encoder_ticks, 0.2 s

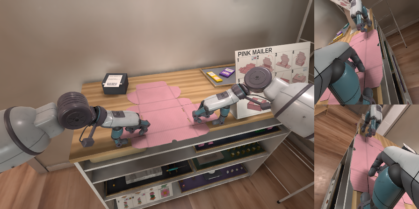R joints 77 54 -49 99 107 -72 -58, 676 -211 21, 0 16 -99, 0 99 16, 28, tips 24 24 133, 25 92 135, 9 54 93. L joints 75 57 -57 126 69 -52 -1, 597 92 19, 8 -14 -99, -48 86 -16, 28, tips 24 -25 133, 25 -92 135, 9 -54 93. Torso joints 413. Base. Head 0 41. Camera 228 0 513, 76 0 -65, 0 -100 0
2929,2664,1491,3176,3260,1228,1385,28,24,24,133,25,92,135,9,54,93,2903,2697,1401,3478,2832,1454,2042,28,24,-25,133,25,-92,135,9,-54,93,413,0,0,2048,2048,2514

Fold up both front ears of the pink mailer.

2926,2658,1480,3176,3237,1232,1389,28,25,25,133,25,92,135,9,54,92,2900,2690,1386,3473,2809,1451,2054,28,24,-25,133,24,-92,135,9,-54,93,413,0,0,2048,2049,2514
